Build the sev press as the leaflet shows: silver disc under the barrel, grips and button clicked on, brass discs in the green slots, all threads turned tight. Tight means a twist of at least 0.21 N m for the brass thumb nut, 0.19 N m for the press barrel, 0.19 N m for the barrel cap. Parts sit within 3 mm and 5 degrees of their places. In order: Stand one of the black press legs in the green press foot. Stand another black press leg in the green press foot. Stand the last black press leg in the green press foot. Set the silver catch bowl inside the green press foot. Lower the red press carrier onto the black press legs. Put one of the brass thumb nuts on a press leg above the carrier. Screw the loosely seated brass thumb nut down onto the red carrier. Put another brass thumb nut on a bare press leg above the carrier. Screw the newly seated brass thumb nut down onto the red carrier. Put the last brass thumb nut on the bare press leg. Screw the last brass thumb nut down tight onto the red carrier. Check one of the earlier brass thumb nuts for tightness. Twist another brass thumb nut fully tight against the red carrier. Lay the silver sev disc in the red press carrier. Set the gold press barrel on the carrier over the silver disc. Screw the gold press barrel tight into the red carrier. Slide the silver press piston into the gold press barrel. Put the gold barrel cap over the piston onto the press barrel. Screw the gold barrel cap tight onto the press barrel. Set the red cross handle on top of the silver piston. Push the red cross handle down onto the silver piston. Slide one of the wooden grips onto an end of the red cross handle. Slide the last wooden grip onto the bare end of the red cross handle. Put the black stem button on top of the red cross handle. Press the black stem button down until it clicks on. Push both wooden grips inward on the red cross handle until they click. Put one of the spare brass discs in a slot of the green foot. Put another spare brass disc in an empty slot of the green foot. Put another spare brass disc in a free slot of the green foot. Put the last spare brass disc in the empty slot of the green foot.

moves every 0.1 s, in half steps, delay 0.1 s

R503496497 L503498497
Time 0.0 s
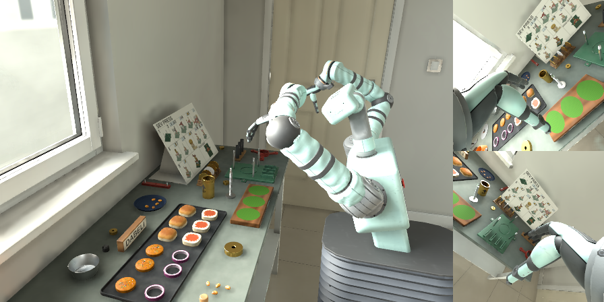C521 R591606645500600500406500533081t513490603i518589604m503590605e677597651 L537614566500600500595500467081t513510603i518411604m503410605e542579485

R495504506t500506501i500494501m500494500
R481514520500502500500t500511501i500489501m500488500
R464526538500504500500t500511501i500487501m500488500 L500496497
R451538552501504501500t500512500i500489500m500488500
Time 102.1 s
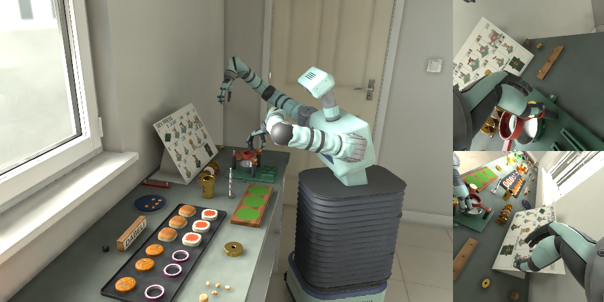C521 R503613716500600500443500418040t513513605i518565605m503566605e564612765 L540660667500600500586500449040t524487604i518434606m503434605e558612579

L473498491t493503500
L472498504t493498500
L478498515t492492500
L487498526t492486500
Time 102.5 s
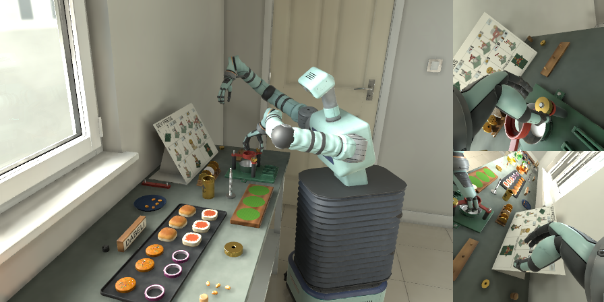C521 R502613716500600501443500418040t513513605i518565605m503566605e564612765 L535660665500600500586499449054t517501604i518434606m503434605e557613578

L500498533t497484500
L514498532t503482500
L523496525t511481501
L530496518t516480501
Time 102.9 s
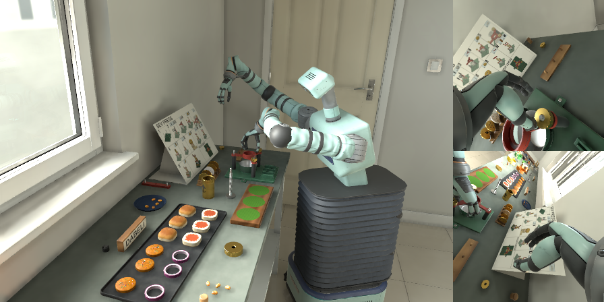C521 R502613716500600501443501418040t513513605i518565605m503566605e564612765 L535660670500600500586500449049t494496601i518434606m503434605e557613583

L534496508t523480502
L534496499t527483502
L525496491t530487502
L518496487t531491501
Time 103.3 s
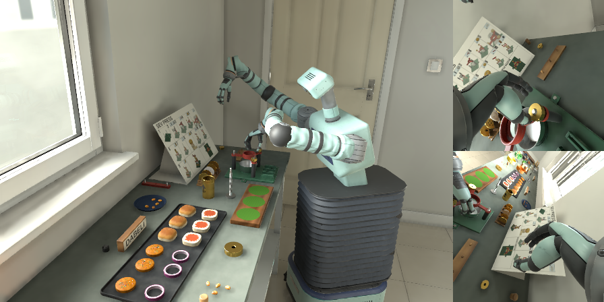C521 R502613716500600501443501418040t513513605i518565605m503566605e565612765 L539660667500600500585500448032t494479601i518434606m503434605e557612581

L514496494t531496501
Lt530501500
Lt528504500
Lt528506500
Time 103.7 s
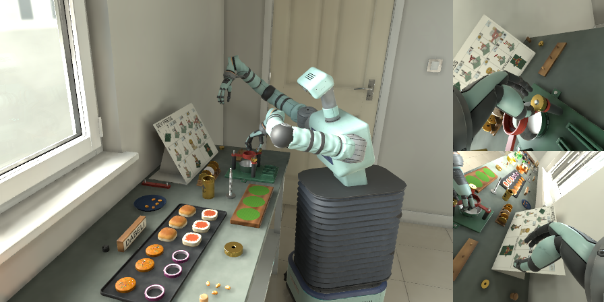C521 R502613716500600501443501418040t513513605i518565605m503566605e565612765 L539660664500600500586500448028t506474602i518434606m503434605e558611578

Lt528507500
Lt527508499
Lt527503498
Lt513497497
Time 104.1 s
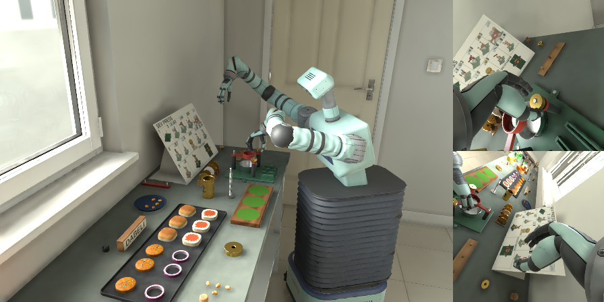C521 R503612716500600501443500418040t513513605i518565605m503566605e565612765 L540660665500600500586500448042t522489604i518434606m503434605e558611579

L499492499t489501502
L500482494t481502503
L504476496t482501502
L504476498t488499501
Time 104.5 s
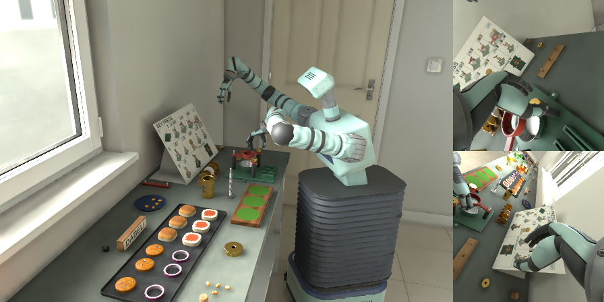C521 R502613717500600500443500418040t513513605i518565605m503566605e564612765 L540658666500600500586500449041t524488604i518434606m503434605e558610579

L510482495t492498500
L517492491
L514498491t499500500
L508498494t501500500
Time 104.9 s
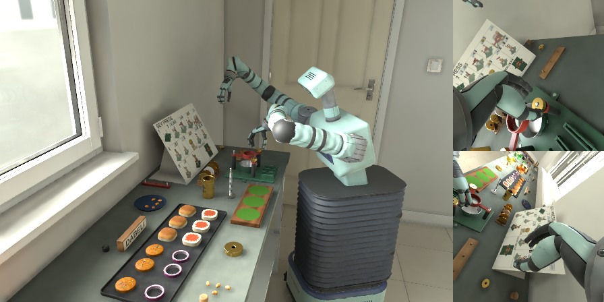C521 R502613717500600500443500418040t513513605i518565605m503566605e564612765 L542655665500600500586500449040t512487605i518434606m503434605e559607578

hold
hold
L503506500
L504516498
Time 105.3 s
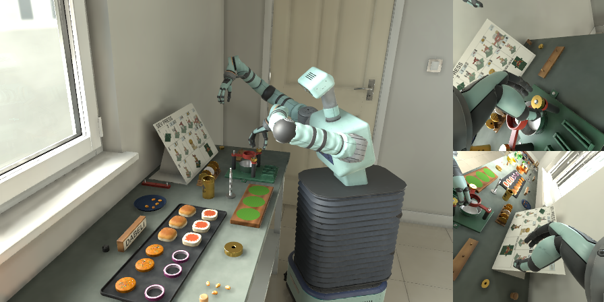C521 R502613716500600500443500418040t513513605i518565605m503566605e565612765 L543655665500600500586500449040t513487605i518434606m503434605e559607578

L504520498
L503516500
L503508500
hold
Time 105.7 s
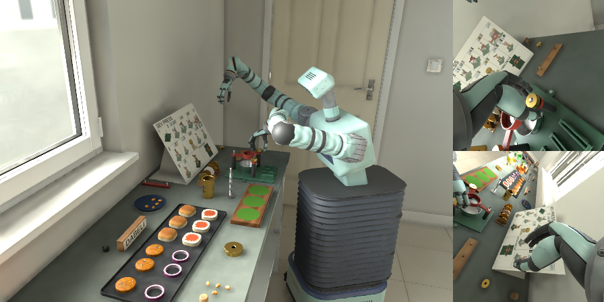C521 R502613716500600500443500418040t513513605i518565605m503566605e564612765 L543659665500600500586500449040t513487605i518434606m503434605e558610578

hold
hold
R501514501500506500500 L503478497
R499536507500514500500 L503456494
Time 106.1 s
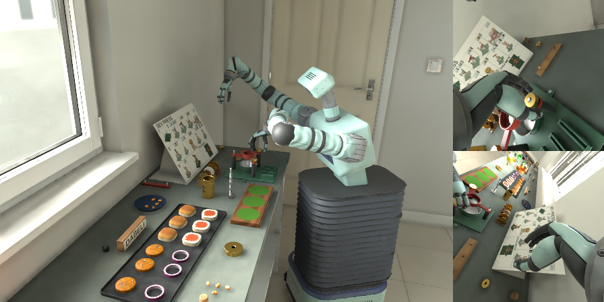C521 R502614717500600500441500419040t513513605i518565605m503566605e565613765 L543658665500600500586500449040t513487605i518434606m503434605e558609578

R499560516500522500500 L504446482
R498578520500528500500 L507446463
R498590520500532500500 L512446437
R495594520500534500500 L516450416
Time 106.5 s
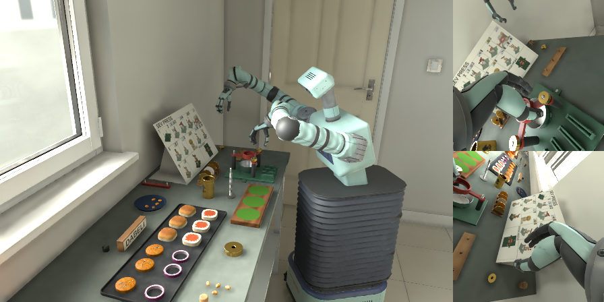C521 R501631721500600500426500433040t513513605i518565605m503566605e575615772 L544647657500600500586500449040t513487605i518434606m503434605e563603570

R495594520500534500500 L517452406e543494411
R496594521499534501500 L517452403
R495596523499534501500 L517452403
R495594523500534500500 L517450406
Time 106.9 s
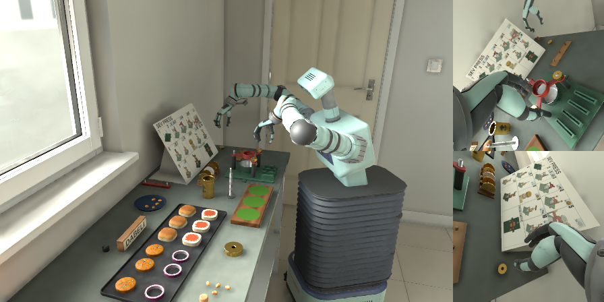C521 R499653726500600500411500454040t513513605i518566605m503566605e583614775 L547637637500600500586501449040t513487605i518434606m503434605e575601550

R496586521500530500500 L517450406
R498574517501526501500 L517450403
R499552513501520501500 L517450403
R500530506500512500500 L517452403
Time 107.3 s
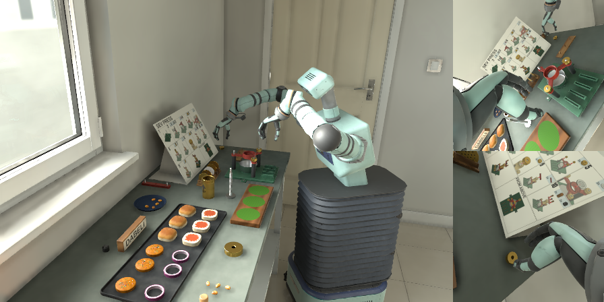C521 R498669730500600500404500471040t513513605i518565605m503566605e583616776 L550628619500600500586501449040t513487605i518434606m503434605e587600538

R501512501500506500500 L517452403
L516450405
L514454412
L515460423
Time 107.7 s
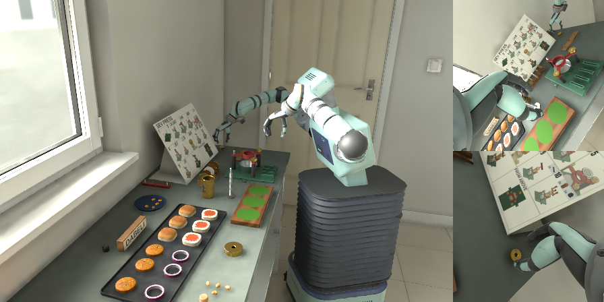C521 R498672730500600500403500475040t513513605i518565605m503566605e583617776 L553617596500600500586500449040t513487605i518434606m503434605e609602526

L510470443
L506482464
L504490484
L503496497500500500500
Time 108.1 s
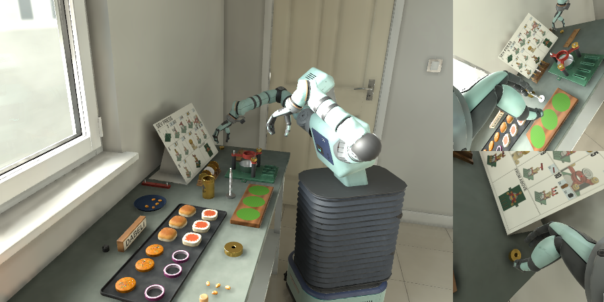C521 R498672730500600500403500475040t513513605i518565605m503566605e583617776 L554613587500600500586500449040t513487605i518434606m503434605e615603524

hold
hold
R501510501
R500522503
R499532501 L501496499
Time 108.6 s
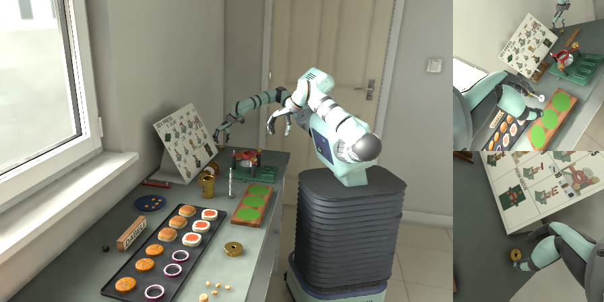C521 R498674730500600500403500475040t513513605i518565605m503566605e582618776 L554613587500600500586500449040t513487605i518434606m503434605e615603524

R500538500
R503530500
R503518500
hold
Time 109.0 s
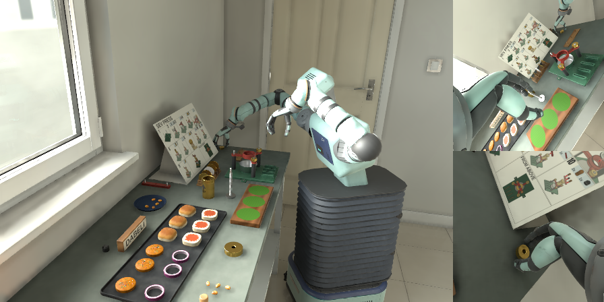C521 R498682731500600500403500475040t513513605i518565605m503566605e581621776 L554613587500600500586500449040t513487605i518434606m503434605e615603524

R503498500
Rt500502500i500497500m501497500 L503498500
Rt500504500i500495500m501495500
Ri500495500
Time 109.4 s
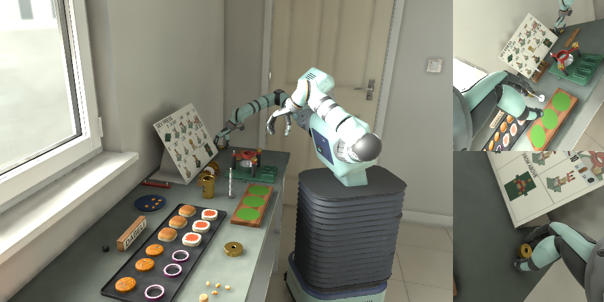C521 R498682730500600500403500475038t513514605i518564605m503564605e581621776 L554613587500600500586500449040t513487605i518434606m503434605e615603524

Rt500505500i500495500m500495500
Rt500505500i500494500m500495500
Rt500505500i500494500m500495500
Rt499505500i500494500m500495500
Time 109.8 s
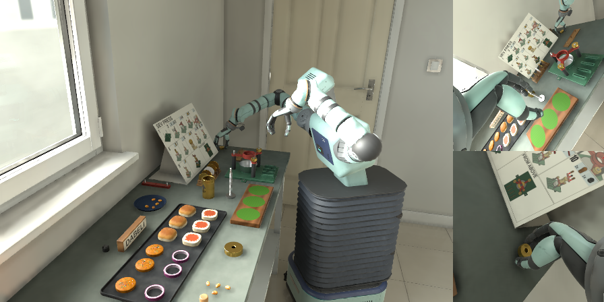C521 R498682731500600500403500475025t513519605i518557606m504557605e581621776 L554613587500600500586500449040t513487605i518434606m503434605e615603524

Rt499506500i500494500m500495500
Rt500501499i500499499m500495500
Rt500506498i500496498m500499499
Rt501511497i499493498m500499499
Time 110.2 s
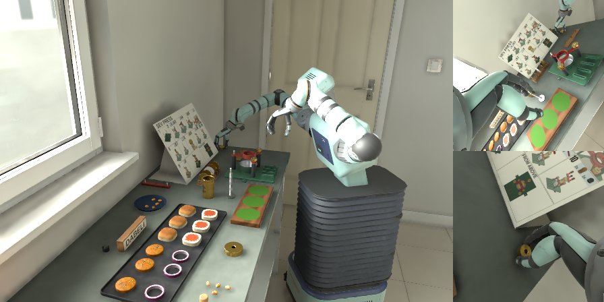C521 R498682730500600500403500475023t513519605i518555605m504554606e581621776 L554613587500600500586500449040t513487605i518434606m503434605e615603524

Rt501516496i499491498m500498498
Rt501514497
Rm500496499
Rm500496499
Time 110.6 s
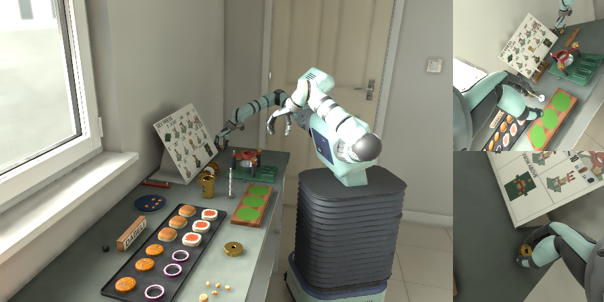C521 R498682730500600500403500475021t513522604i518555606m503555605e581621776 L554613587500600500586500449040t513487605i518434606m503434605e615603524

Rt501509498i500494498m500497499
hold
R503494500
R503478500
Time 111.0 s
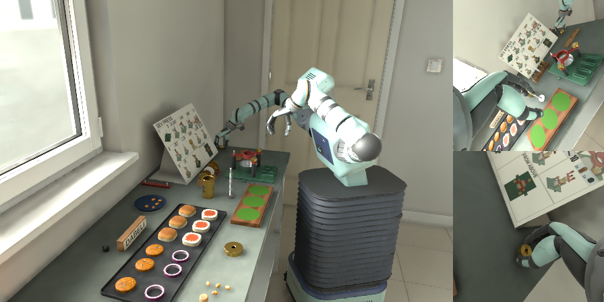C521 R498682731500600500403500475021t513521605i518555605m503555605e581621776 L554613587500600500586500449040t513487605i518434606m503434605e615603524

R503458497
R507454481500492500500
R510458463500484500500
R515464440500476500500t501511497i499492498
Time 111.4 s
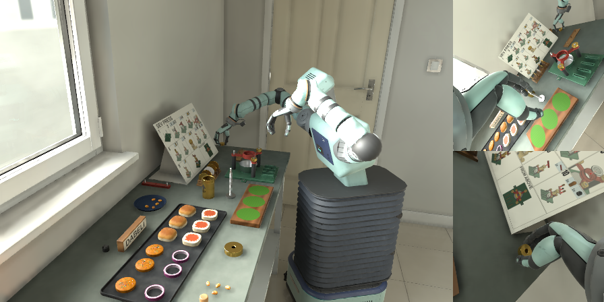C521 R499674727500600500405500469021t513521605i518555605m503555605e581619776 L554613587500600500586500449040t513487605i518434606m503434605e615603524

R518466423500470500500t501512497m500496499e473512491
R520468415500466500500t501513497i499491498e463520487
R521468410499464501500e457528484
R523468412499464501500e453528477
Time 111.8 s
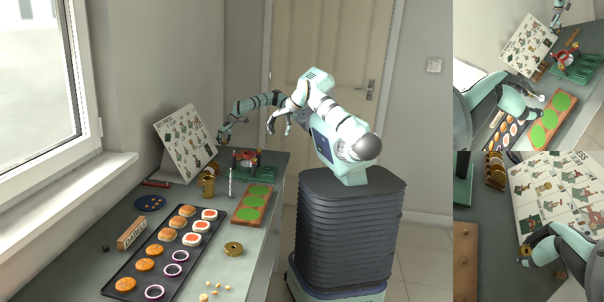C521 R502667708500600500415500447021t513522604i518555606m503555605e574622774 L554613587500600500586500449040t513487605i518434606m503434605e616602524

R523468412500464500500m501496498
R520466412499464499500
R520468412499462499500
R521468410500462500500
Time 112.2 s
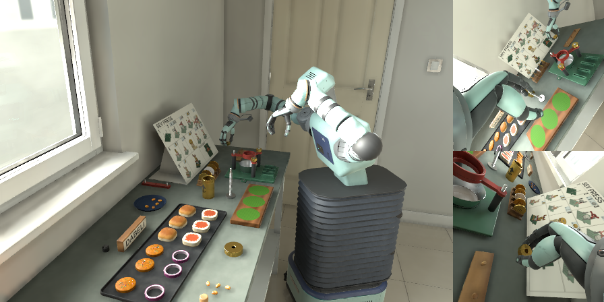C521 R506661689500600500434500425021t513522605i518555606m504555605e563627767 L554613587500600500586500449040t513487605i518434606m503434605e615602524

R523466412500464500500
R523466412497464500500
R520468412497464500500
R519472419500468500500
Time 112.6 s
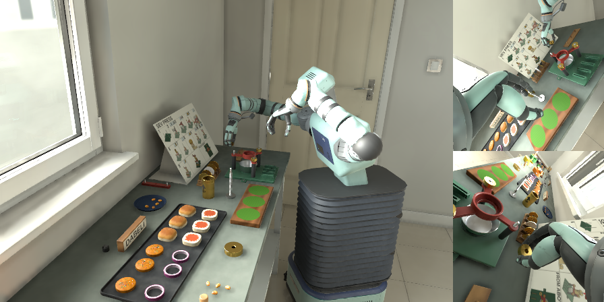C521 R510655671500600500454500411021t513522605i518555606m504555605e553629758 L554613587500600500586500449040t513487605i518434606m503434605e615602524

R518476429500472500500
R514482450499478501500
R509490470499486501500
R505494489
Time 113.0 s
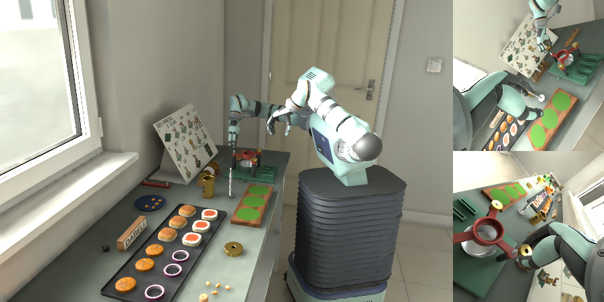C521 R513651657499600501473500404021t513522605i518555606m504555605e544630744 L554613587500600500586500449040t513487605i518434606m503434605e615602524

hold
hold
hold
hold
hold
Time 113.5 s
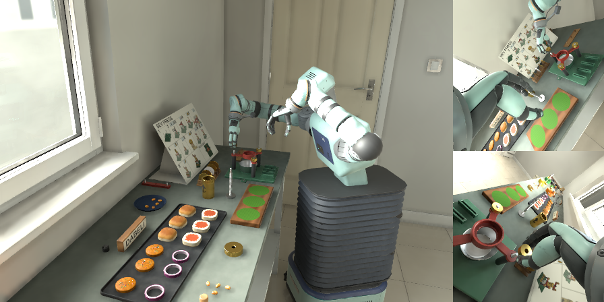C521 R513651657499600500473500404021t513522605i518555606m504555605e544630744 L554613587500600500586500449040t513487605i518434606m503434605e616602524

R501498501
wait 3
R503508500498500496500
R503518500496500493500
R501520501
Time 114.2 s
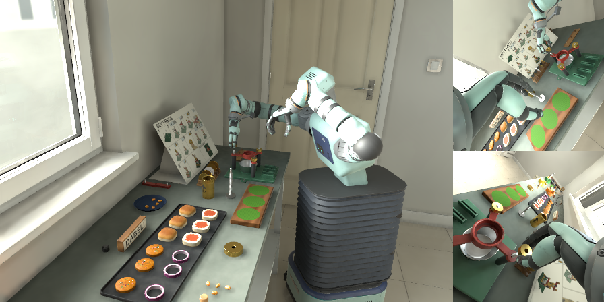C521 R513653657502600499473500404021t513522605i518555606m504555605e544632744 L554613587500600500586500449040t513487605i518434606m503434605e615602524

R501518501499500499500
R503518500
R503518500
hold
